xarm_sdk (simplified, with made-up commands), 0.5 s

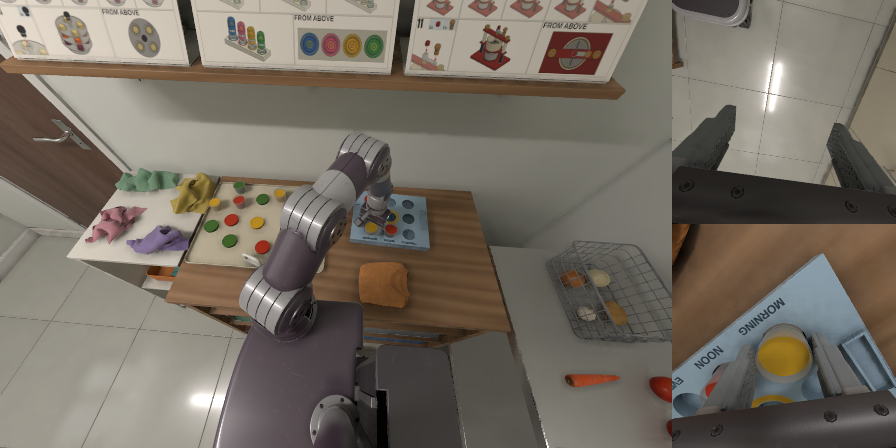R -157 -567 51, 0 0 -100, 86 -51 0, 57. L 321 432 192, 0 0 -100, 0 100 0, 94. Base. Head -86 57. Camera -56 -71 836, 4 -54 -84, -100 -7 0
right.set_servo_cartesian([-157.2, -567.4, 50.9, -179.9, 0.3, 59.6])
right.set_gripper_position(515)
left.set_servo_cartesian([321.0, 431.5, 191.9, -180.0, 0.0, 180.0])
left.set_gripper_position(850)
base.move(0.0, 0.0, 0.0)
head.move(-85.9, 57.3)

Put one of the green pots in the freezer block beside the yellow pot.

right.set_servo_cartesian([-130.1, -558.6, 92.1, -180.0, 0.4, 63.6])
left.set_servo_cartesian([320.7, 431.7, 191.9, -180.0, -0.1, 180.0])
head.move(-85.8, 57.3)
